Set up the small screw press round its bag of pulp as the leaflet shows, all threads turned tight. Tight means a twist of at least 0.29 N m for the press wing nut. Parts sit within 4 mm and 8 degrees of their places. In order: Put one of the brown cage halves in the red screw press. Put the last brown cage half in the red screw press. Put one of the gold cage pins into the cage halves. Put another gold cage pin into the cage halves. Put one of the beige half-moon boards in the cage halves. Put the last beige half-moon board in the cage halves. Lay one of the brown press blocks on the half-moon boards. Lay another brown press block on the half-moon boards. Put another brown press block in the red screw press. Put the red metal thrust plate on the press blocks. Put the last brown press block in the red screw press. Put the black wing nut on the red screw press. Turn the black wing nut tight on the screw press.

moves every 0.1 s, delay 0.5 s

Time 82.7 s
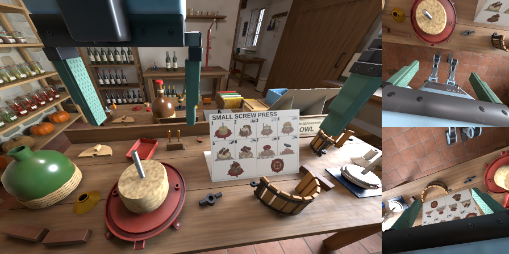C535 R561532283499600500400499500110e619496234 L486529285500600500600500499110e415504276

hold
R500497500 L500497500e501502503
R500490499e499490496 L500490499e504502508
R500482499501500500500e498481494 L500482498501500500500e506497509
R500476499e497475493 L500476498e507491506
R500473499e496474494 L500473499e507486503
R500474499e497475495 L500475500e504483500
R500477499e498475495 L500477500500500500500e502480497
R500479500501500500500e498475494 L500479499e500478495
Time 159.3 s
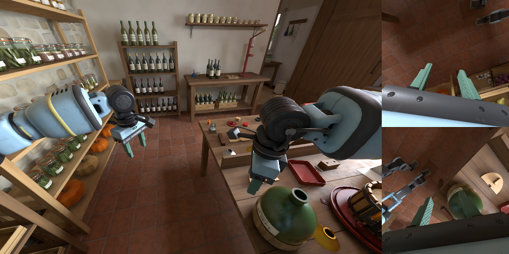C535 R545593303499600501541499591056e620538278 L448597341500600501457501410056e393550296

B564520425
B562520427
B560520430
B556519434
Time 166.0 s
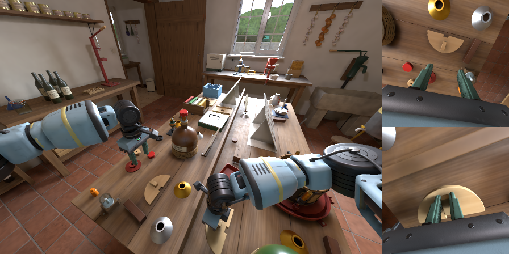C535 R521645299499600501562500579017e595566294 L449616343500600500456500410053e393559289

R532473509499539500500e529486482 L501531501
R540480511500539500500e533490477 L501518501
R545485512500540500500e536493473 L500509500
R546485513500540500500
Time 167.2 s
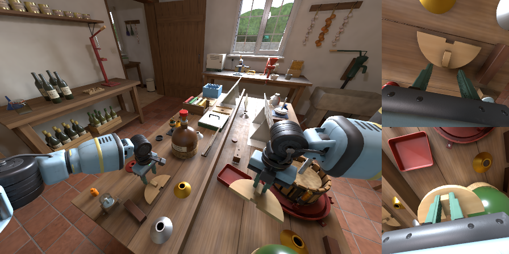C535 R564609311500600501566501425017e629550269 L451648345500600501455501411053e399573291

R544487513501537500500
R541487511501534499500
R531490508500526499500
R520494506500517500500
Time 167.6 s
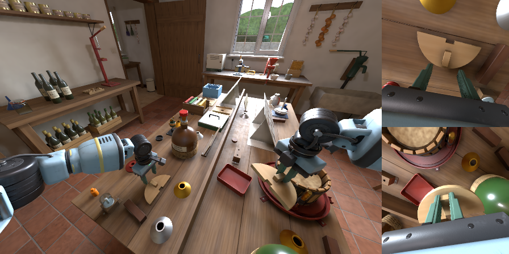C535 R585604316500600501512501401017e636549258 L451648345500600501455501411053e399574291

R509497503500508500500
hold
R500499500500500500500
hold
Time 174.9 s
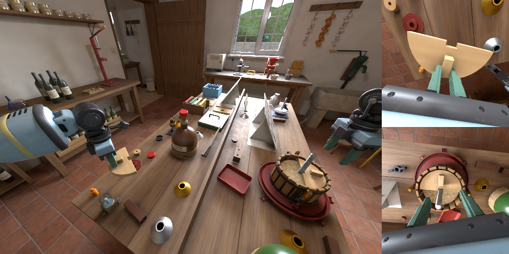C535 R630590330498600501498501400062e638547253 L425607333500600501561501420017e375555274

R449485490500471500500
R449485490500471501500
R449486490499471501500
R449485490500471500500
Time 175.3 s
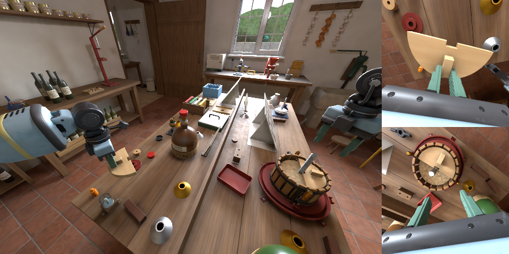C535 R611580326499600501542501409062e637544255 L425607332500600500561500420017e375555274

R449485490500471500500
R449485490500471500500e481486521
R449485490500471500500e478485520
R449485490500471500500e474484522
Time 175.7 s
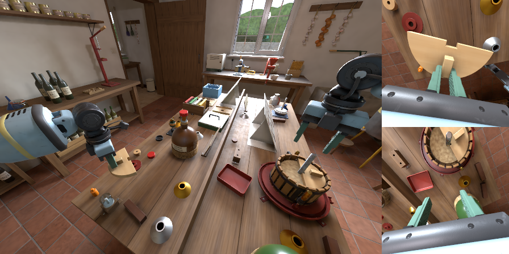C535 R589574322499600500577501436062e633540261 L425608333500600500561501420017e375555274

R449485490499470501500
R450485490499471501500
R452486490500472500500
R456487491500475500500e468483516
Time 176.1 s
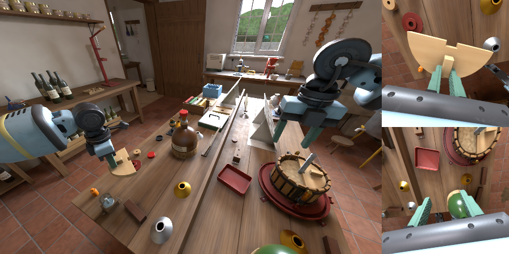C535 R566567317500600501597500476062e624534270 L425608333500600500561501420017e375555274

R467491493500481500500e477481507
R479494496500488500500e484487504
R490497498500494501500e493495502
hold
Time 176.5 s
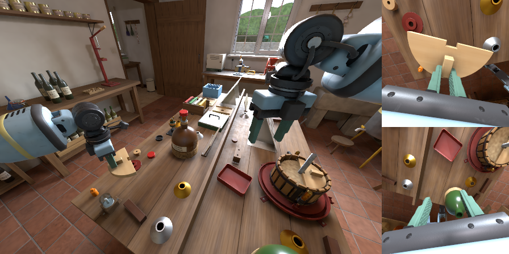C535 R545560313500600500598500520062e611528280 L425607333500600500561501420017e375555274

hold
hold
hold
B500500496
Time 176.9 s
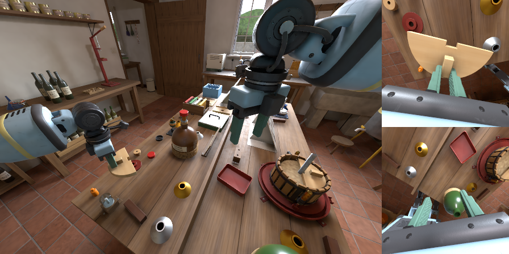C535 R534558311500600500592500540062e604523283 L425608333500600500561501420017e375555274

B500500488
B500500478
B500501469
B500501461
B500501453
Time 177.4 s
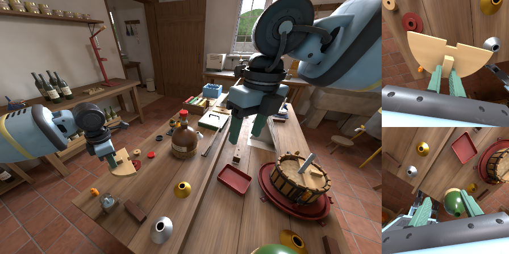C535 R534558311499600500592501540062e604523282 L425608333500600500561501420017e375555274

B501501446
B501501439
B501501433
B501501428
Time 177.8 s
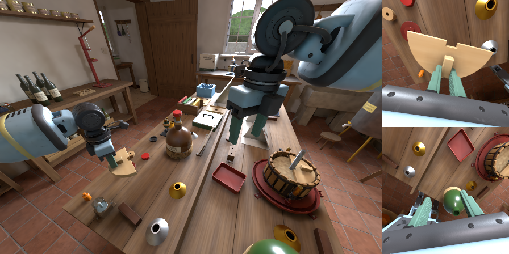C535 R534558311499600500592501540062e605523281 L425608333500600500560500420017e376555276

B501501425
B501501422
L500500500501500500500 B500501420
B500501418
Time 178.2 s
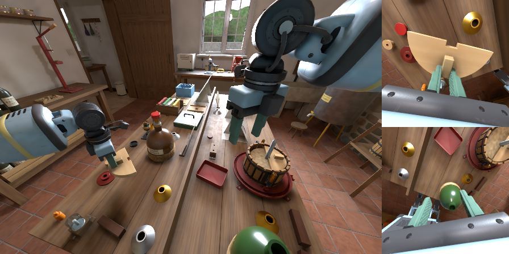C535 R534558311499600500592501540062e606523280 L425608333500600500560500420017e377555277

B501502419
B501502420
B501501422
B501501424
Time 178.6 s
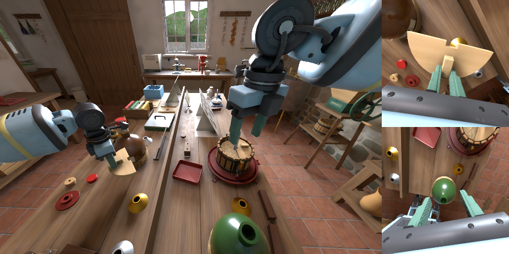C535 R534558311499600500592501540062e606523279 L425608333500600500561500420017e377555278

L501499500 B501501429
B501501434
B500501440
B500501446
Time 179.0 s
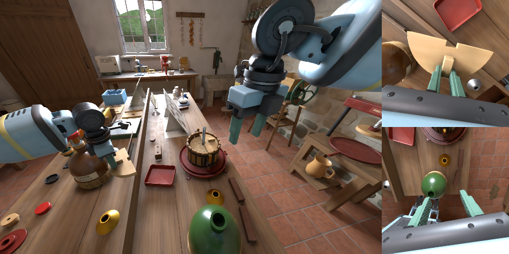C535 R534558311499600500592501540062e606523280 L425608333500600501561501420017e377555277

B500501453
B501501461
R500500500 B501500469
B500500478
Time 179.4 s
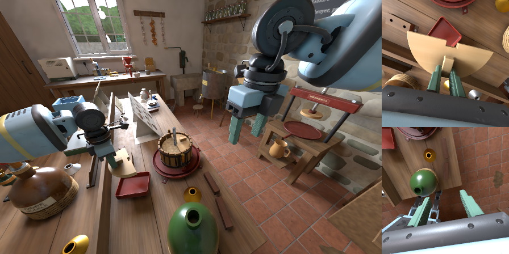C535 R534558311499600500592501540062e605523280 L425608333500600501561501420017e376555277

B500500487
hold
hold
hold
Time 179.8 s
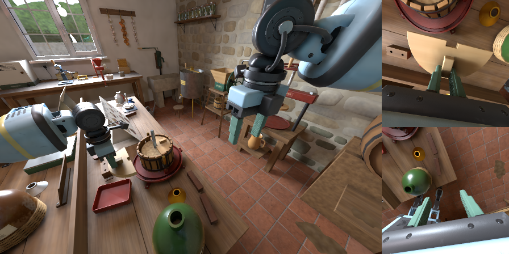C535 R534558311499600500592501540062e605523282 L425608333499600501561501420017e375555275

hold
hold
L499500506
L498501514
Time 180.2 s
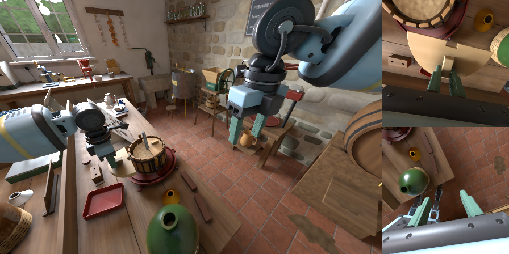C535 R534558311499600500592501540062e604523283 L425608333500600501561501420017e375555274

L497502525
L496503535
L495504542
L495505545
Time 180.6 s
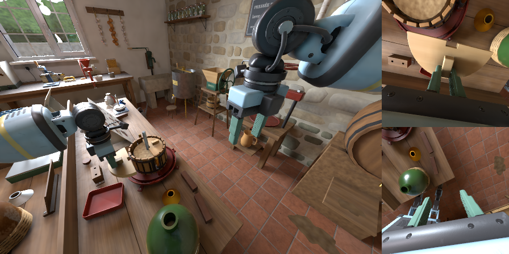C535 R534558311499600500592501540062e604523283 L425608333500600501561501420017e375555274

L498506543
L502509538e531501521
L507512529501500500500
L511513521
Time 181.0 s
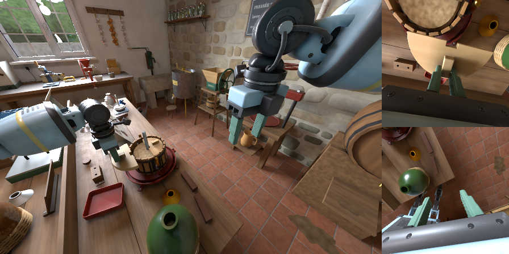C535 R534558311499600500592501540062e604523283 L424609345500600500561500420017e383557282

L510511512
L507507507
L503503503
hold
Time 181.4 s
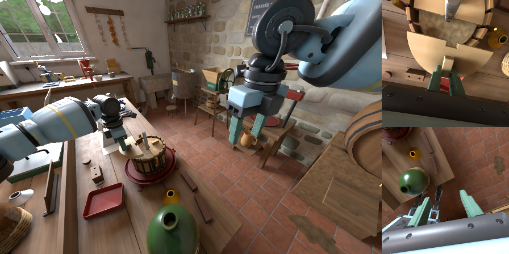C535 R534558311499600500592501540062e604523283 L424613362500600500561500420017e396558291

hold
L502500501
L504501502
L505505503
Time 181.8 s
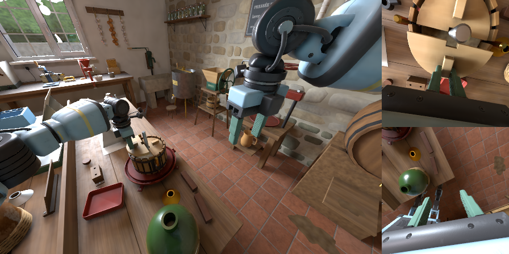C535 R534558311499600500592501540062e604523283 L427617367500600501561501420017e401560294

L505508503500499500500
L503512503
L502514502
L501514501
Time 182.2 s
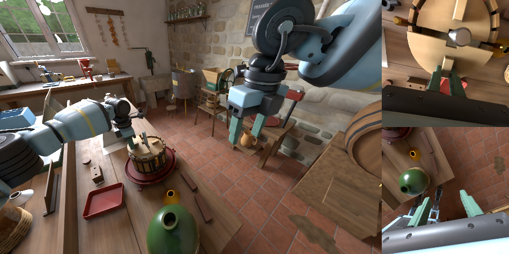C535 R534558311499600500592501540062e604523283 L428617368500600501561501420017e402560294

L500512500
L500508500
L500505500500500499515
hold
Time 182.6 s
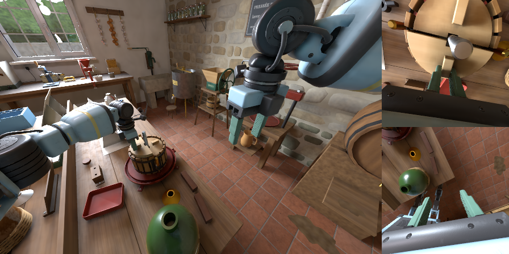C535 R534558311499600500592501540062e604523283 L430622369500600501561500421017e405563295

L500501500500500500500
hold
hold
hold
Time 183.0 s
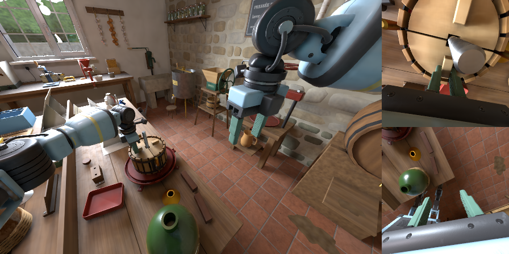C535 R534558311499600500592501540062e604523283 L430626369501600501561500421019e405565295

L499494499
L500486499
L501475500
L504468498500499500528e497482500
L511470493500495500500
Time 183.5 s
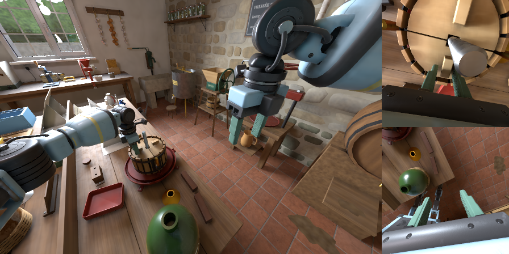C535 R534558311499600500592501540062e604523283 L430627369501600501561500421032e405565295

L520477487500490500500
L529487481500486500500
L535494476499483500500
L539497474499482500500
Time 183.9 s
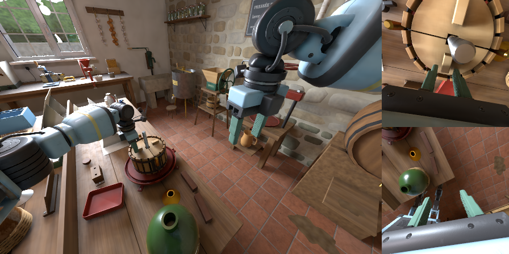C535 R534558311499600500592501540062e604523283 L430619369501600501561500421032e404560295

L540497474500482500500e502496501
L540497474500482499500e504495502
L539497474499481499500
L539498474499481500500
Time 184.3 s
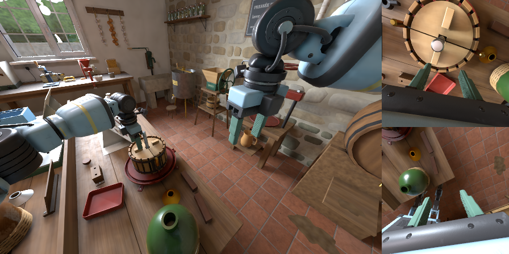C535 R534558311499600500592501540062e604523283 L440610362500600501574501432060e402557294

L539498474500481500500
L540498474500482499500
L539497474499482499500e518497507
L539497474499481500500e521496507
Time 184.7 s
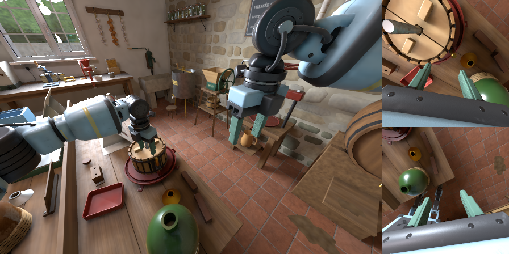C535 R534558311499600500592501540062e604523283 L457609351500600501589500455060e403556295

L539498475500481500500e522497507
L536505481500482500500
L531513489499482500500
L525523501500481499500
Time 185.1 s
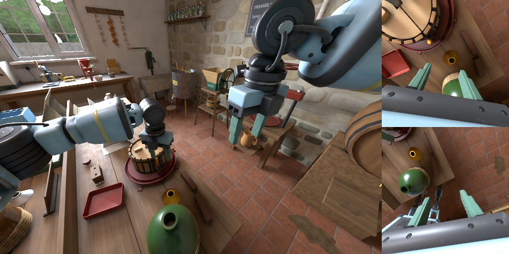C535 R534558311499600500592501540062e604523283 L474608339500600501598500481060e410555298

L520533511500481499500
L516538516500482500500
L516539518500482500500e525519501
L515541518500482500500e526519500
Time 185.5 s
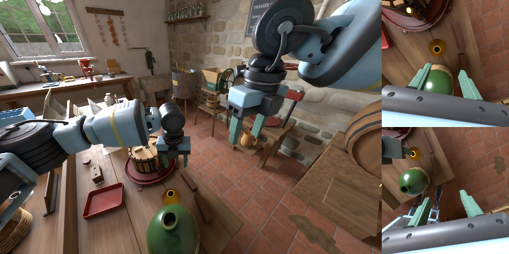C535 R534558311499600500592501540062e604523283 L490609330500600501600500508060e420556300

L513541517500484500500
L510540512500488500500
L507536508501492500500
L503528504
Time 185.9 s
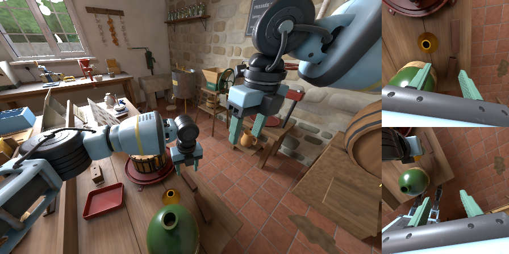C535 R534558311499600500592501540062e604523283 L499623334500600500593500536060e431564301

L500519501
L499509501
hold
hold
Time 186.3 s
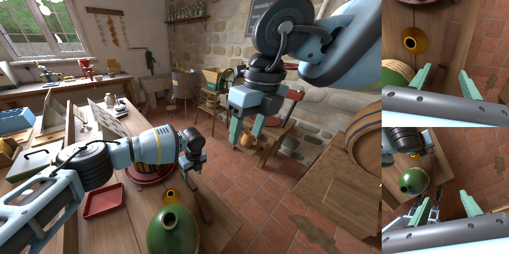C535 R534558311499600500592501540062e604523283 L504641340500600499583501555060e440574300

hold
L499504500500500500496
L499509500
L499515500500499499500
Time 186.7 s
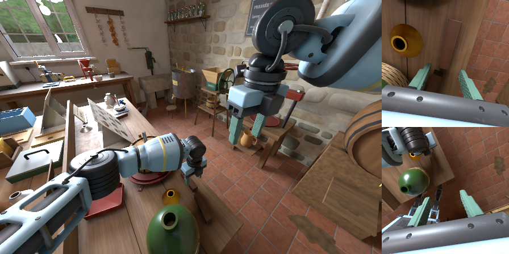C535 R534558311499600500592501540062e604523283 L505648341500600500582500557060e442577300

L499519500
L499520500e504507498
L500518500
L500512501
L499508500
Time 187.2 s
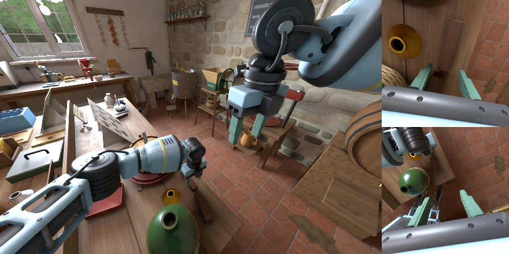C535 R534558311499600500592501540062e604523283 L504651341500600500582500557056e442579299

hold
hold
L500500500500499500460
L500500500500499500460
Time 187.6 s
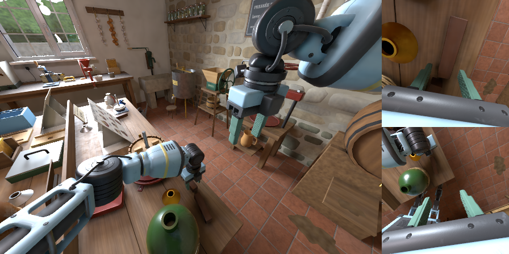C535 R534558311499600500592501540062e604523283 L504659341500600500582500557056e444582298

L501500500500500500460
L500500500500500500465
hold
hold
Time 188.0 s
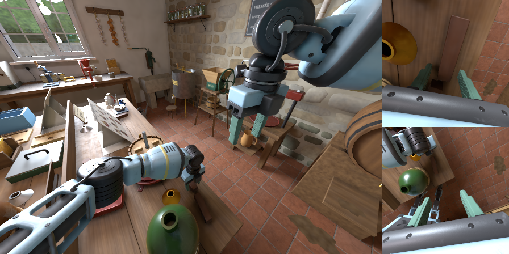C535 R534558311499600500592501540062e604523283 L504660342501600500582500558050e444583298

hold
hold
L500500500500500500527
hold
hold
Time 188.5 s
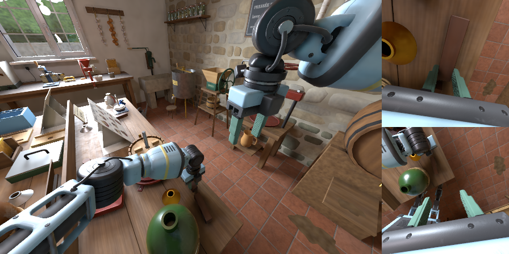C535 R534558311499600500592501540062e604523283 L504660342501600500581500558029e444583298

hold
hold
hold
L500498500
L500493500
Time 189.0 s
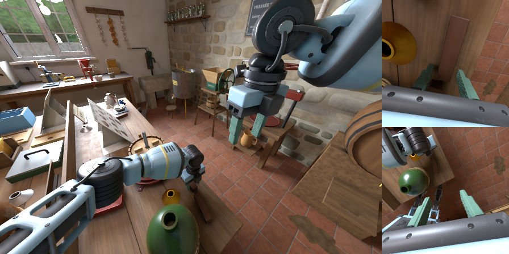C535 R534558311499600500592501540062e604523283 L504660342501600500581500558056e444583298

L500486500
L500478500500501500500
L500473500
L500472500
L500476500500500501500
L501483500
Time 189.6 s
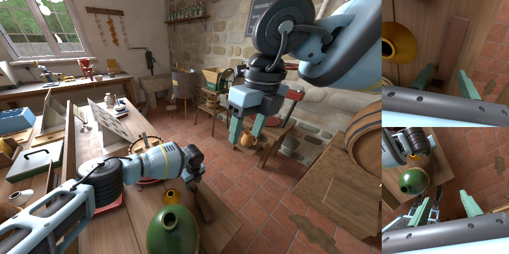C535 R534558311499600500592501540062e604523283 L504658341500600500581500558056e443581298

L501490500
L500496500
hold
hold
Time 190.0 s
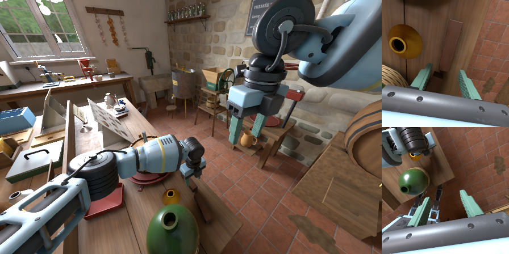C535 R534558311499600500592501540062e604523283 L504646341500600500582499557056e440576300

hold
L500506500
L500512500e503503499
L500522499e505508498
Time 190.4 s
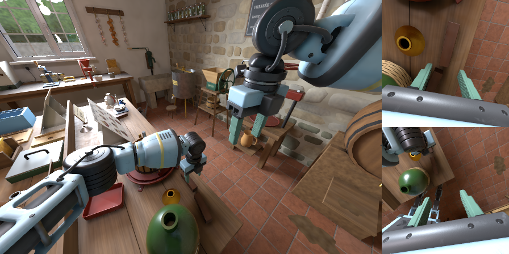C535 R534558311499600500592501540062e604523283 L504643341500600500582500557056e440574300

L500528500
L499530499
L499525500500499500500
L500518500
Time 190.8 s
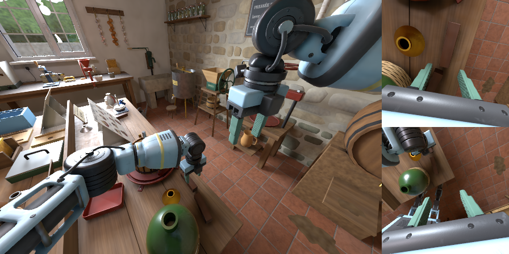C535 R534558311499600500592501540062e604523283 L504645341500600500582500557056e440575300

L500510500
L500504500
hold
L500500500
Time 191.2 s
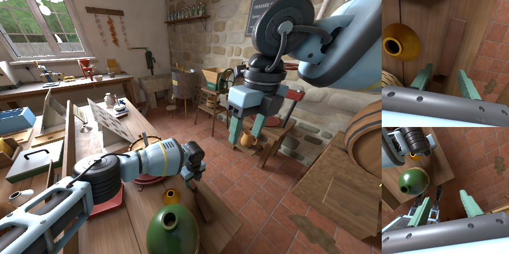C535 R534558311499600500592501540062e604523283 L503657341500600500582500558056e443581298

L500500500500500500460
L500500500500500500460
L500500500500500500460
L500500500500500500463
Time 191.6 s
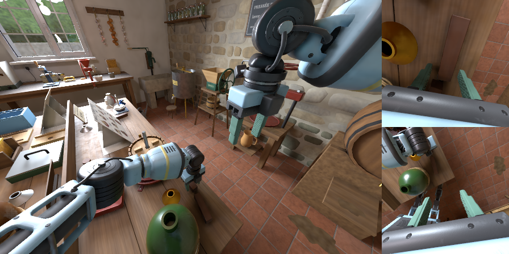C535 R534558311499600500592501540062e604523283 L504660341500600500582500558056e444583298

hold
hold
hold
hold
L500500500500500500527
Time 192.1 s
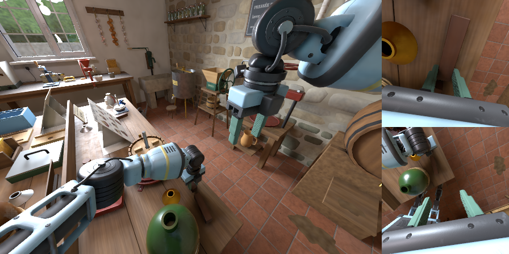C535 R534558311499600500592501540062e604523283 L504660341500600500582500558029e444583298

hold
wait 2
L500498500
L500493500
L500486501
